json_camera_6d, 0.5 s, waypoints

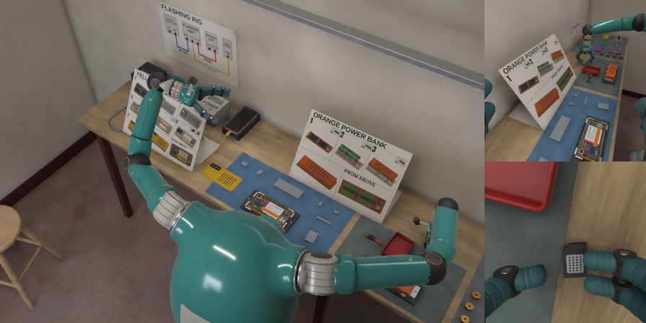R 681 310 1819, 3 67 74, 41 -69 60, 29, tips 0 -24 130, 12 22 131, -12 23 131. L -77 -193 1749, 94 35 5, -25 76 -60, 126, tips 0 75 145, 12 -74 147, -12 -74 147. Base. Camera 1609, -3 -66 -75
{"right": {"position": [0.681, 0.310, 1.819], "rotation": [-0.913, -0.287, 0.291, 0.408, -0.688, 0.601], "gripper": 0.029, "thumb": [0.000, -0.024, 0.130], "index": [0.012, 0.022, 0.131], "middle": [-0.012, 0.023, 0.131]}, "left": {"position": [-0.077, -0.193, 1.749], "rotation": [0.248, -0.550, -0.798, -0.247, 0.760, -0.601], "gripper": 0.126, "thumb": [0.000, 0.075, 0.145], "index": [0.012, -0.074, 0.147], "middle": [-0.012, -0.074, 0.147]}, "base": [0.000, 0.000, 0.000]}

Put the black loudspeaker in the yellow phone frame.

{"right": {"position": [0.685, 0.308, 1.829], "rotation": [-0.916, -0.279, 0.289, 0.400, -0.695, 0.598], "gripper": 0.029, "thumb": [0.000, -0.025, 0.130], "index": [0.012, 0.022, 0.131], "middle": [-0.012, 0.023, 0.131]}, "left": {"position": [-0.077, -0.193, 1.749], "rotation": [0.248, -0.550, -0.797, -0.247, 0.760, -0.601], "gripper": 0.126, "thumb": [0.000, 0.075, 0.145], "index": [0.012, -0.074, 0.147], "middle": [-0.012, -0.074, 0.147]}, "base": [0.000, 0.000, 0.000]}
